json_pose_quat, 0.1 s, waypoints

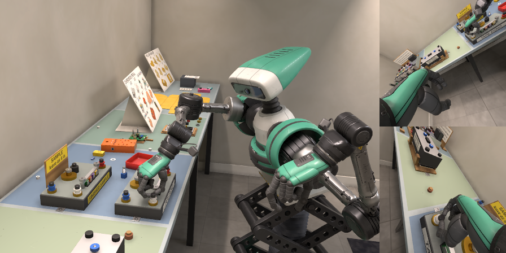R 569 201 64, 2 2 -100, 90 43 3, 4, tips 17 33 107, 18 59 108, 6 44 68, -10 41 60, -22 40 54. L 291 550 225, 1 0 -100, -98 17 -1, 32, tips 15 -23 124, 24 -70 126, 6 -70 125, -10 -41 66, -21 -39 60. Base. Camera 673 1244 663, -19 -93 -33, -98 19 5
{"right": {"position": [0.569, 0.201, 0.064], "rotation": [0.002, 0.535, 0.845, 0.016], "gripper": 0.004, "thumb": [0.017, 0.033, 0.107], "index": [0.018, 0.059, 0.108], "middle": [0.006, 0.044, 0.068], "ring": [-0.010, 0.041, 0.060], "little": [-0.022, 0.040, 0.054]}, "left": {"position": [0.291, 0.550, 0.225], "rotation": [0.001, -0.643, 0.766, -0.003], "gripper": 0.032, "thumb": [0.015, -0.023, 0.124], "index": [0.024, -0.070, 0.126], "middle": [0.006, -0.070, 0.125], "ring": [-0.010, -0.041, 0.066], "little": [-0.021, -0.039, 0.060]}, "base": [0.000, 0.000, 0.000]}

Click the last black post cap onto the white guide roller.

{"right": {"position": [0.568, 0.201, 0.064], "rotation": [0.002, 0.535, 0.845, 0.013], "gripper": 0.005, "thumb": [0.017, 0.031, 0.107], "index": [0.018, 0.060, 0.108], "middle": [0.006, 0.044, 0.066], "little": [-0.021, 0.040, 0.055]}, "left": {"rotation": [0.003, -0.642, 0.767, -0.004], "index": [0.023, -0.071, 0.126], "little": [-0.021, -0.039, 0.059]}}
